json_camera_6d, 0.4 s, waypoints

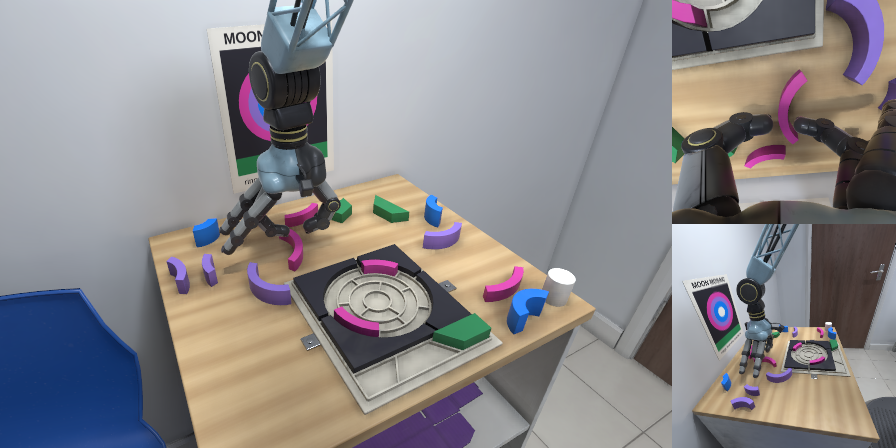R -74 14 758, 1 84 55, -96 17 -24, 25, tips 0 -26 158, 30 124 157, 0 22 160, -30 124 157. Base. Camera 470, -1 -84 -55
{"arm": {"position": [-0.074, 0.014, 0.758], "rotation": [0.289, 0.523, -0.802, -0.957, 0.166, -0.236], "gripper": 0.025, "thumb": [0.000, -0.026, 0.158], "index": [0.030, 0.124, 0.157], "middle": [0.000, 0.022, 0.160], "ring": [-0.030, 0.124, 0.157]}, "base": [0.000, 0.000, 0.000]}

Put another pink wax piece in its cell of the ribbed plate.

{"arm": {"position": [-0.073, 0.030, 0.768], "rotation": [0.288, 0.524, -0.801, -0.957, 0.166, -0.236], "gripper": 0.012, "thumb": [0.000, -0.020, 0.158], "index": [0.030, 0.124, 0.158], "middle": [0.000, 0.014, 0.160], "ring": [-0.030, 0.125, 0.157]}, "base": [0.000, 0.000, 0.000]}
